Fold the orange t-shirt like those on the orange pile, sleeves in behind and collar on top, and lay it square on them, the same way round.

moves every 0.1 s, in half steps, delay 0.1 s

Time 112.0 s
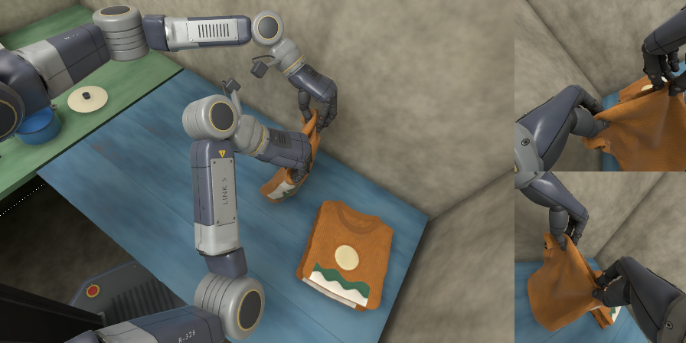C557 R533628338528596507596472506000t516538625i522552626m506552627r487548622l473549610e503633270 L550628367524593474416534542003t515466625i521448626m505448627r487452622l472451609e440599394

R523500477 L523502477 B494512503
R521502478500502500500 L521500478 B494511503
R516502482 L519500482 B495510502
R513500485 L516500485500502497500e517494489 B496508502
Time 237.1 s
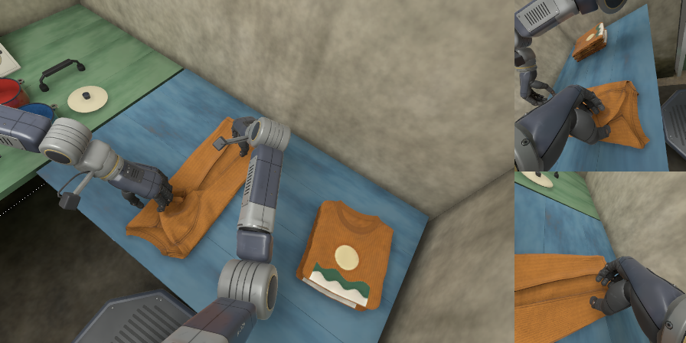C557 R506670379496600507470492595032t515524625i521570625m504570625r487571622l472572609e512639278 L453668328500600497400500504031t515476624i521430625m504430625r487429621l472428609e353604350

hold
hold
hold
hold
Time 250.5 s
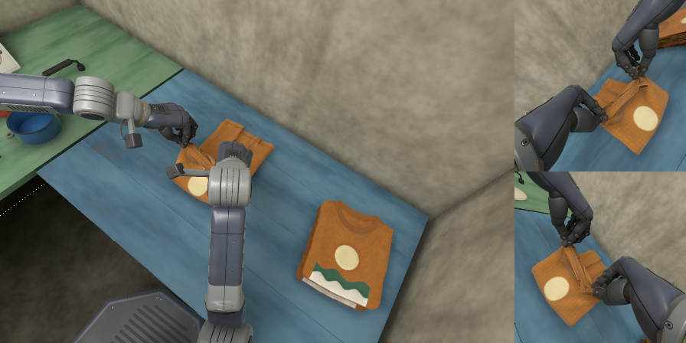C557 R498654349496599517508484598000t515541625i522554627m504555625r488547621l472549609e503657255 L470653368517599504415516450000t511449621i521456623m504437625r487451622l473449609e360603355

R525500536504500499500 L527498538503500498500e524496512
R528500539506500498500 L528500539503500498500e527498512
R526502540 L528504542505500496500e526500510
R526510540503502498500 L529510541
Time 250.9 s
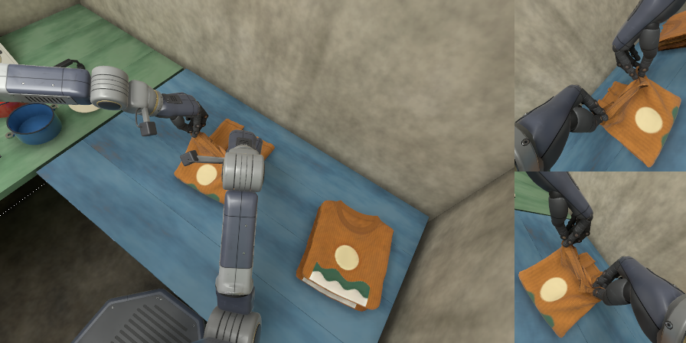C557 R504654358497598519508481598000t515541625i522554627m504555625r488547621l472549609e507654260 L476653376518598505415518450000t511449621i521456623m504437625r487451622l473449609e366602357

R529516541505502496500 L529516541503500498500
R529522541 L529522541504500499500
R528524539504500499500 L529526541506500498500
R527526538506500498500 L526528540505500496500e532512505
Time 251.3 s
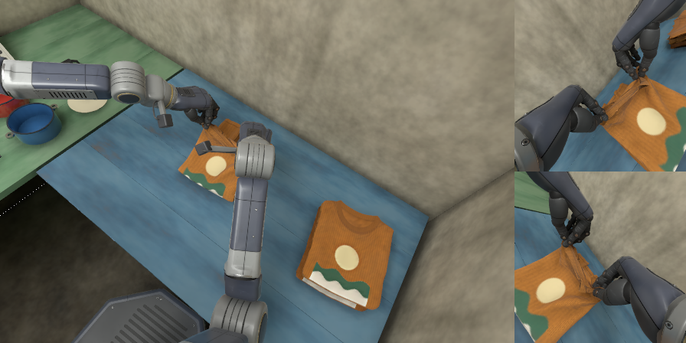C557 R510657367499598521508479597000t515541625i522554627m504555625r488547621l472549609e509651264 L483656386520598508415521451000t511449621i521456623m504437625r487451622l473449609e373603359

R525528536 L524530537e532510505
R523528533503500498500 L523530533503498498500e531512504
R522528531503500498500 L522530531
R519530528503500498500 L519528528504500499500
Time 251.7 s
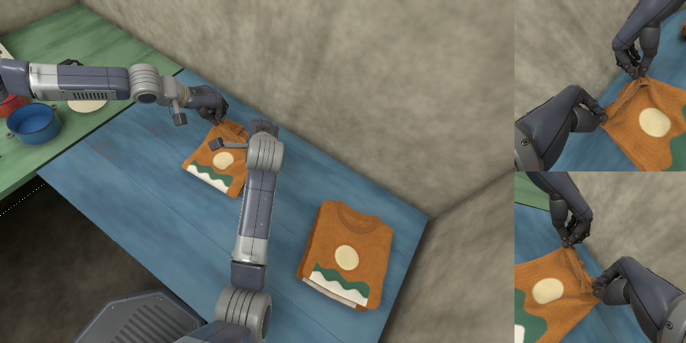C557 R516662376500597523507477597000t515541625i522554627m504555625r488547621l472549609e510649267 L489662395521597510416524451000t511449621i521456623m504437625r487451622l473449609e380606361

R517530525503500498500 L518530526503500498500
R514528522504500499500 L516530523503500498500
R515528519t505536481 L513528520
R512526516 L512526516503500498500
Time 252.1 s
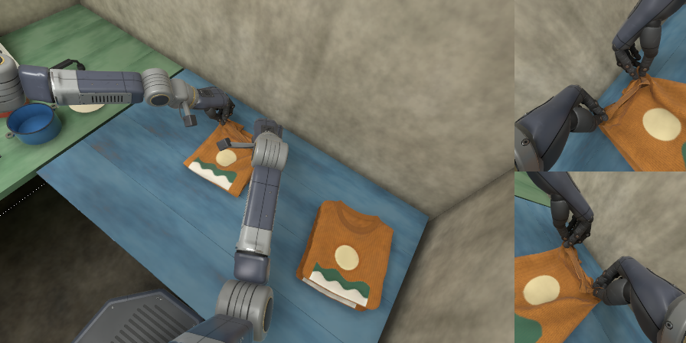C557 R520669382501597525507474596000t515541625i522554627m504555625r488547621l472549609e511647269 L493669401522597512416526452000t511449621i521456623m504437625r487451622l473449609e386609361

R510520513503500498500 L510524513
R505512506 L505514506
hold
hold
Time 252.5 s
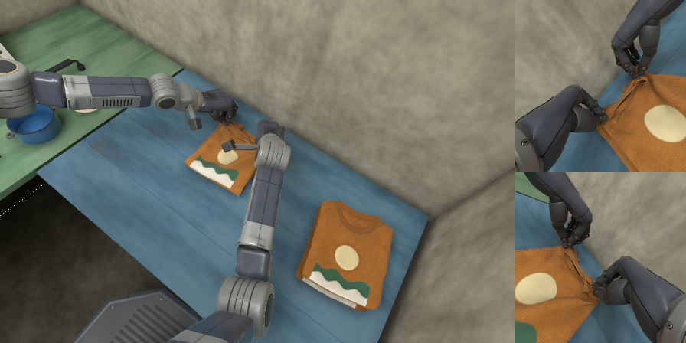C557 R522673385502596527507473596000t515541625i522554627m504555625r488547621l472549609e511646271 L495673404523596513416527452000t511449621i521456623m504437625r487451622l473449609e390611360

L499500498
hold
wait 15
R499506498 L500504497
R499510498 L502510499
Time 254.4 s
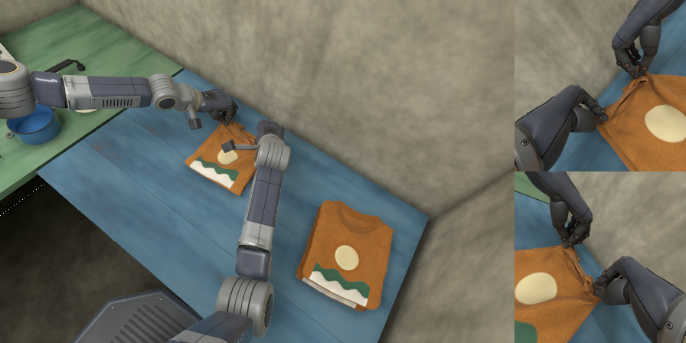C557 R522673385502596527507473596000t515542625i522554627m504555625r488547621l472549609e511646271 L495673404523596513416527452000t511449621i521456623m504437625r487451622l473449609e390611360

R500514500498500501500 L500514500
R502516499 L500516500498500501500
R502516499 L501518502e510498500
R502518499 L501518502
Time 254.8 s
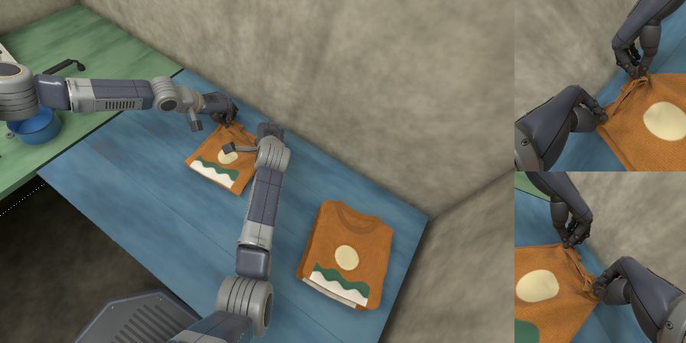C557 R522676385502596526507474596000t515542625i522554627m504555625r488547621l472549609e511646271 L495676405523596513416526452000t511449621i521456623m504437625r487451622l473449609e391613360

R500518500498500501500 L501516502
R500518500 L500516500
R500514500 L500514500498500501500
R500512500 L500512500
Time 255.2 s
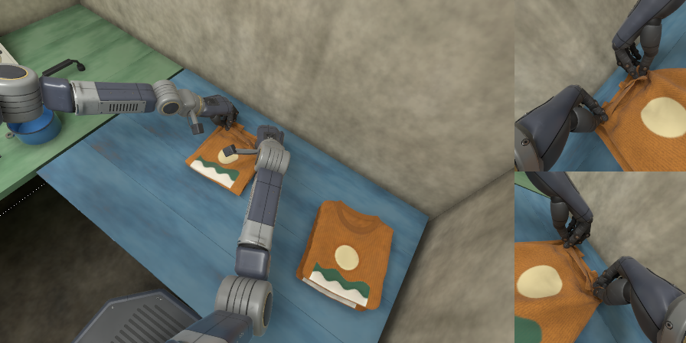C557 R522679386501597526507474596000t515542625i522554627m504555625r488547621l472549609e510646271 L496679405523597512416526452000t511449621i521456623m504437625r487451622l473449609e393613359

hold
hold
R500504497
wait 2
Rt504533482i497478490m500492496r499501501l500501500 Lt508477487i498513493m501510496r500499500l500499500
Rt502517492i499491496m500500499r499509501l498507501 Lt506493496i500500499m501504498r500492501l499493501
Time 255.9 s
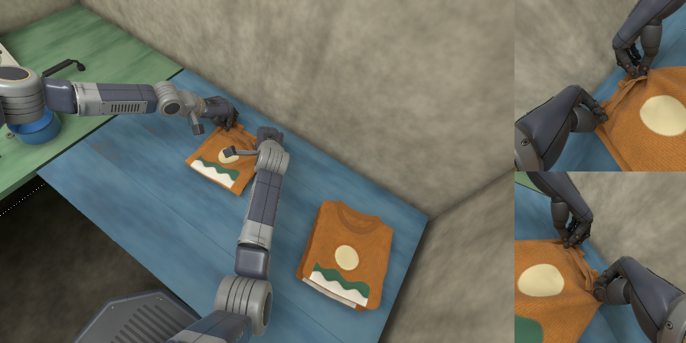C557 R523681386501597526507474596000t515542625i522554627m504555625r488547621l472549609e510646271 L496681405522597512416525452000t511449621i521456623m504437625r487451622l473449609e393614359

Rt500493499i499509499m500511500r499516501l499517501 Lt504517502i501481503m500496499r500487501l499486501
Rt500481500i499516500m500512500r500523500l500524500 Lt504525503i501478502m500492500r500484500l500484500
Rt500477500i498517499m500515500l502518499 Lt505528504i500478502m500491501l501486499
Rt499478500i499515498m500509500r501509499 Lt502521502i499480500r500492499l500490499
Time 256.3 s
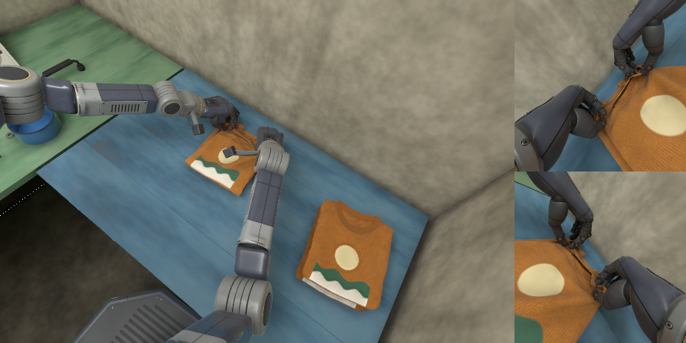C557 R523681386501597525507475596017t516533624i521564626m504566625r487566622l471568610e510646271 L496681405522597512416525452016t514465623i522439625m504431625r487437622l472434610e393614359

Rt499485500i500506499m500504501r500503500 Lt500508501i499492500m500499500r500493500l500494500
Rt499489500i500501500r500501500l500501500 Lt499502500i500498500r500495500l500497500
Rt500495500i500502501m500501500 Li500502500
Rt501511499i500498500m500498499r500497500l500498500
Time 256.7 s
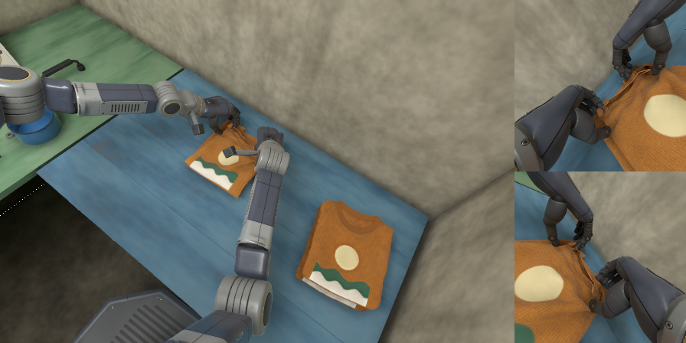C557 R523681386501597526507474596041t515517623i521573625m504572626r487572622l472574609e510646271 L496681405522597512416525452035t515478625i521428625m504428625r487429622l472426609e393614359

Rt501523496i500493498m500496498
Rt502533492i500486497m500493498
Rt502527492i500487497m500493498l500498500
Rt501511497i500493499r500497500l500496500
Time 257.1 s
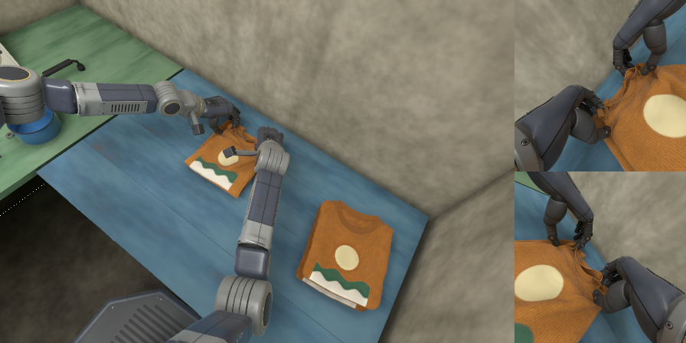C557 R523681386501597525507475596016t516537620i521567624m504568624r487569622l472572609e510646271 L496681405522597512416525452035t515478624i521428625m504428625r487428622l472426609e393614359

R500500500t500497502i500499500m500497500r500495500l500494500 L502500499
R502498503502500499500t499492504i500500501m500498501r500495500l500495500 L504500502502500499500
R502498506t499491504i500501501m500499501r500496500l500496500 L505500504503500498500
R502498506503500498500t499492503i500502501m500500501 L505500504
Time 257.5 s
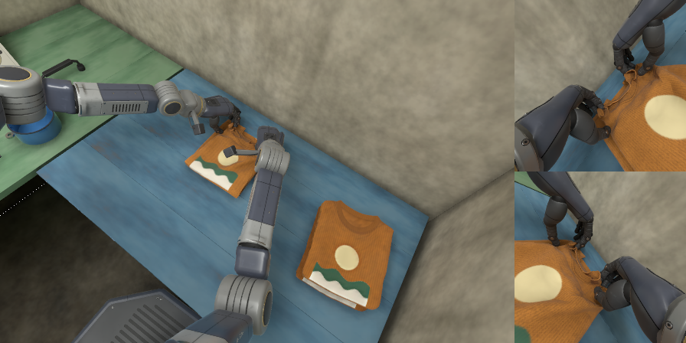C557 R523681386502597526507474596007t516542620i521563624m504563624r487564622l472566609e510646271 L496681406523597512416526452035t515478624i521428625m504428625r487428622l472426609e394614359

R503498508t499494503r500498500l500498500 L505500504504500499500
R503500508503500498500t499495502i500502501r500498500 L505500504
R502500506l500499500 L505500504502500499500
Rl500498500
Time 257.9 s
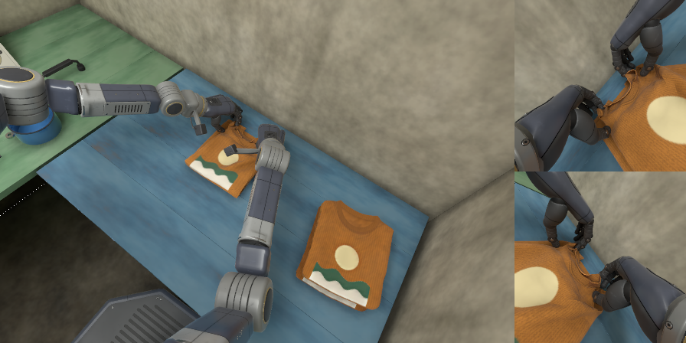C557 R524681388503596528507472596015t515535623i521566625m504564625r487561622l472563609e510645272 L498681407524596514416528452035t515478624i521428625m504428625r487428622l472426609e395615359

Rr500499500
Rt500499501
Rt500498501
hold
R499496498501500502500t500499500m500499501r500499500 L500498497500500497500
R498488501502500503500e509496498 L503494498
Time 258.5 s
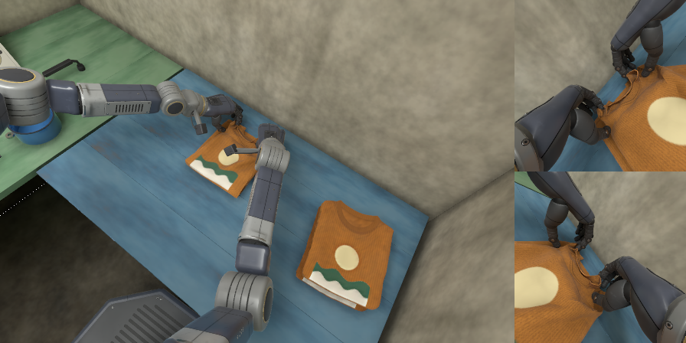C557 R524680389503596528507472596018t515533624i521566625m504564625r487560622l472562609e510645273 L498681408524596515417528452035t515478624i521428625m504428625r487428622l472426609e395615359

R498484504504498502500 L504492499499502496500
R498484507505498504500i500499500l500499500 L506492501498502494500
R498490507505498504500 L507494502501502494500
R499494508504498502500 L511496504501502494500
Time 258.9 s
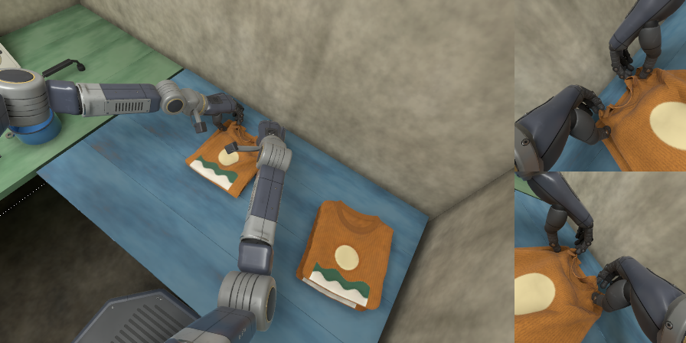C557 R523678390501595530506470595018t515532624i521566625m504563626r487559622l472562609e512644273 L499679408527595514417530453035t515478624i521428625m504428625r487428622l472426609e395615359

R503498513506498501500t500501500 L515498506501502494500
R505500519506500501500t500497500i500499500m500502500r500505500l500505500 L517498509502502496500
R507500522506500501500t500490500i500506500m500509500r500509500l499513500 L518498514505500496500
R507500522506498498500r500509500 L517500515504500495500
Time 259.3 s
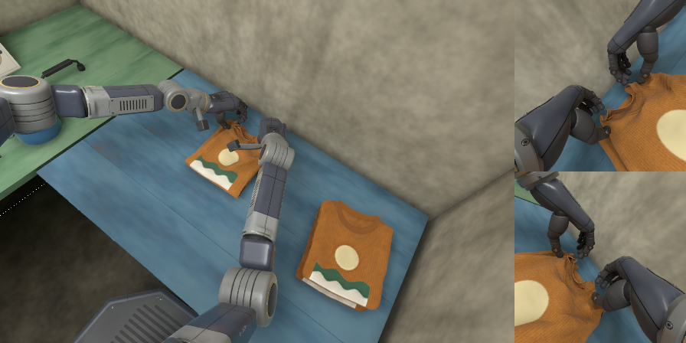C557 R524677393499594534506466594017t515532624i521565625m504563626r487560622l472562609e512643275 L502678410531594514418534455035t515478624i521428625m504428625r487428622l472426609e398618357

R509500521506498498500r500509500l501508500 L517500515504500495500
R510500520506500498500r500505500 L514502515505500496500
R512500519506500498500 L512502516505500496500
R511504517505500496500 L512502516505500496500
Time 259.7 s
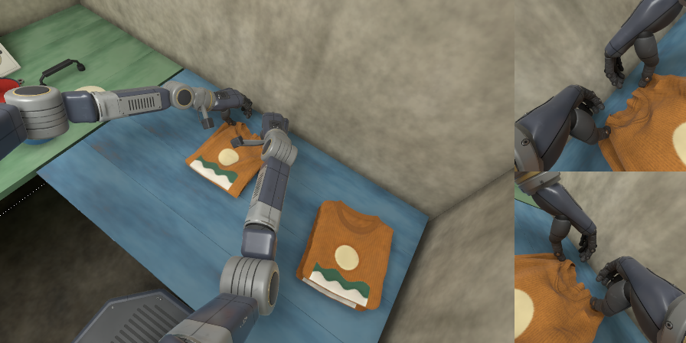C557 R526676399500593538505462592034t515523624i521571625m504572626r487571622l472574609e512639279 L506678413534593516419538456035t515478624i521428625m504428625r487428622l472426609e403622355

R509504515505500496500 L511502514506500498500
R509502515505500496500 L510502513506500498500
R509502515505500496500 L510500513505500496500
R509504511504502499500 L510502513505500496500
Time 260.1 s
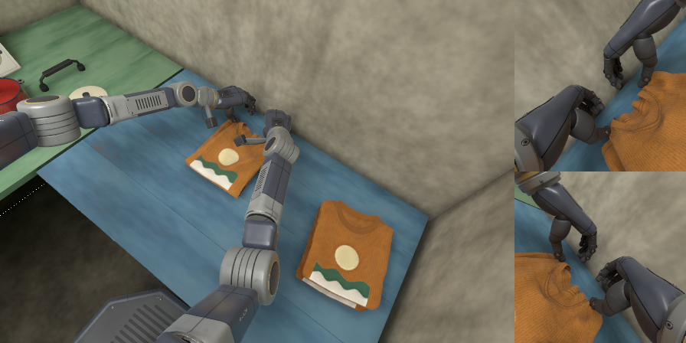C557 R529677403502591541503459591034t515522624i521571625m504572626r487572622l473574609e512636282 L509678417536591520419541457035t515478624i521428625m504428625r487428622l472426609e408625353

R507502509504502499500 L507502509
R506502508503500498500 L506502508503500498500
R504502505
hold
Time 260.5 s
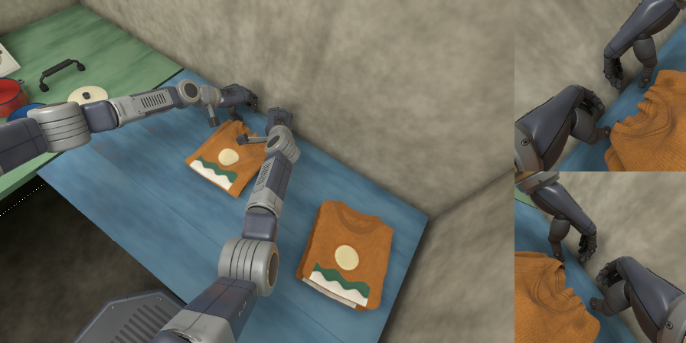C557 R530677405503590543504457590034t515522624i521571625m504572626r487572622l473574609e511633285 L511679420538590522420543458035t515478624i521428625m504428625r487428622l472426609e413626351

hold
hold
hold
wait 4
R498486494t500494500i500506500m500506500r500506500l500506500 L496488495t500506500i500494500m500494500r500494500l500494500
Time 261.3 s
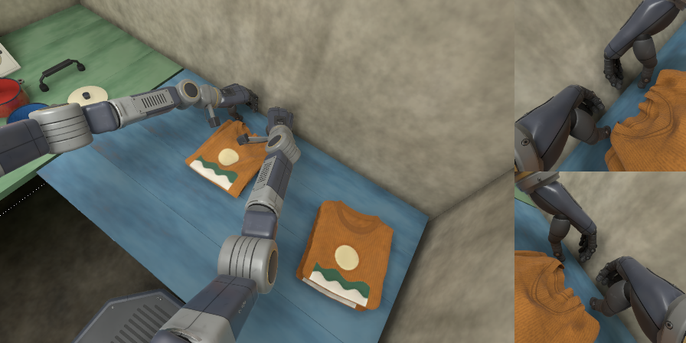C557 R531678406504590543503456590034t515522624i521571625m504572626r487572622l473574609e511633286 L511679420538590522420544458035t515478624i521428625m504428625r487428622l472426609e413626350

R498472491 L494474495
R496466488 L492466493e470476521
R495466486 L491466492
R494472482498502501500 L490472490
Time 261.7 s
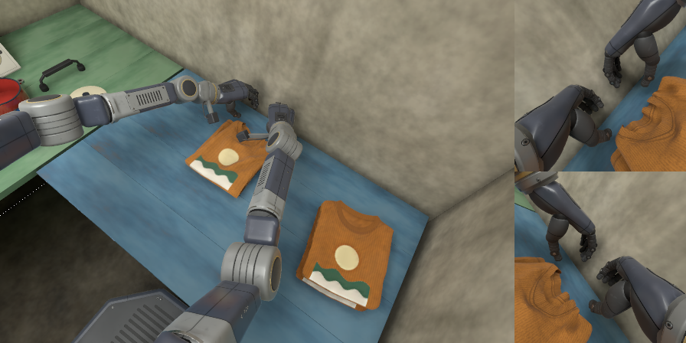C557 R530672404504590544503456590046t515517624i521577625m504577626r487577622l473579609e513634283 L510673419538590522420544459046t515483624i521423625m504423625r487422622l472420609e409624353

R493480478497506502500 L487476487498502501500
R491482472496510505500 L484480482496504505500
R486484465495514506500 L480482478495504506500
R485486458493516508500 L476484473493506508500
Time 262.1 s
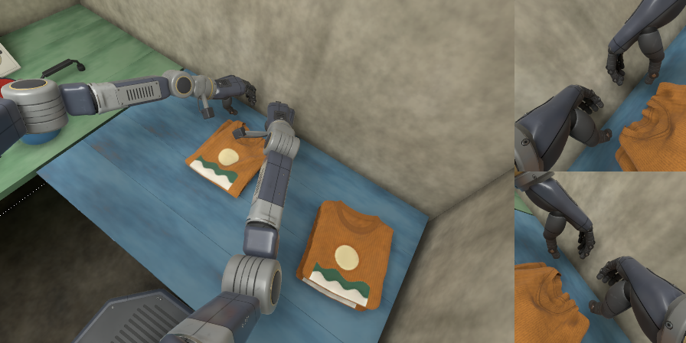C557 R529667399504591541509459591046t515517624i521577625m504578626r487578622l473580609e513639279 L507668417536591520419542459046t515484624i521423625m504422625r487422622l472420609e402618357

R483488452492516509500 L473484468492506509500
R478490446492518509500 L469486463491506507500e461470512
R476490443492518509500 L467488460492506506500
R474492444492518509500 L464490457492506509500
